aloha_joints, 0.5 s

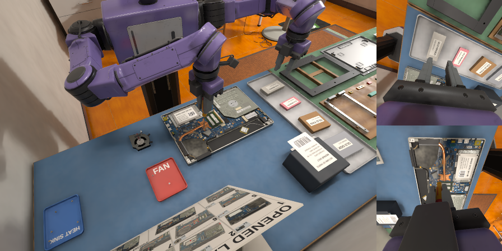R joints 89 5 107 85 -41 -136 -159, 446 70 940, 0 0 -100, -94 -35 0, 16. L joints 106 101 90 124 -34 -133 6, 350 429 922, 0 0 -100, 93 37 0, 34. Torso joints 632. Base. Camera 846 -97 1390, -60 16 -78, 31 95 -4
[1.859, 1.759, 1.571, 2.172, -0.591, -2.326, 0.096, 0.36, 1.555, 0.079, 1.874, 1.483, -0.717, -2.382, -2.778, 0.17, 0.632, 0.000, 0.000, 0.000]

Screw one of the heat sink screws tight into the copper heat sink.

[1.859, 1.758, 1.571, 2.169, -0.590, -2.327, 0.097, 0.36, 1.644, 0.092, 1.754, 1.472, -0.732, -2.209, -2.250, 0.00, 0.632, 0.000, 0.000, 0.000]
